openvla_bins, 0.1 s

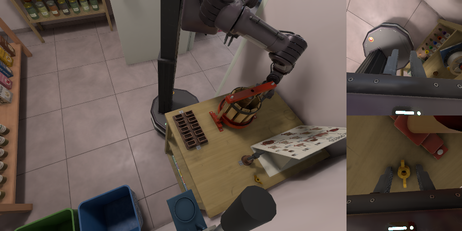R 541 -97 1058, -10 55 83, -91 -38 14, 45. L 383 -514 1138, -7 48 87, 78 57 -26, 22. Base. Camera 1618, 6 -48 -87

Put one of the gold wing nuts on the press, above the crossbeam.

128 128 128 128 128 128 10 128 128 128 128 128 128 51 128 128 128
